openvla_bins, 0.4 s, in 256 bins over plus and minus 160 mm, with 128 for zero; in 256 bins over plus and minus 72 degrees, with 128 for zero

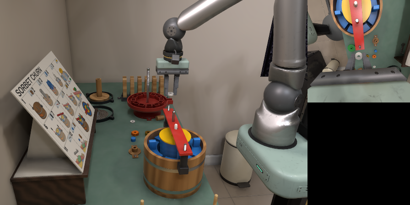R 62 -41 956, -3 91 41, -99 2 -12, 21. Base. Camera 632, 3 -91 -41

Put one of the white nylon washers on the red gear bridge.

125 133 122 129 126 127 0 128 128 128
